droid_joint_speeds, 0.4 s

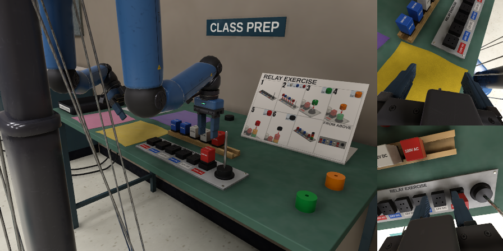R joints -13 -5 109 0 -104 13, 390 -143 107, -1 -1 -100, 0 -100 1, 46. L joints 39 -13 106 40 -108 -106, 333 243 107, 17 -65 -74, -97 -26 0, 94. Torso joints 830. Base. Camera -299 -753 436, 66 68 -31, 72 -70 1

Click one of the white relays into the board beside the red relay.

[-0.20, 0.36, -0.41, 0.00, 0.04, 0.20, 0.51, 0.00, 0.00, 0.00, 0.00, 0.00, 0.00, 0.00, 0.000, 0.000, 0.000, 0.000]
